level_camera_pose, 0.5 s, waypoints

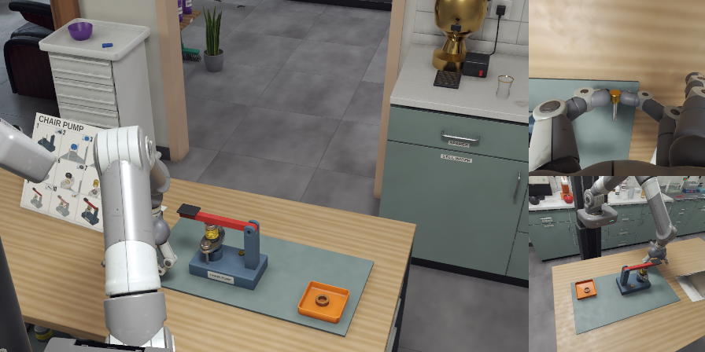R -322 1241 1420, -11 99 -10, -93 -7 36, 11, tips 0 -21 157, 30 110 169, 0 14 160, -30 113 166. Camera 1285, 0 55 83, 100 1 0
R419810605489599490407493536011t500500500i500500500m500500500r500500500

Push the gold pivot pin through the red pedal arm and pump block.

R438791600479598498408481536000t500508496i500488506m500487494r500485509
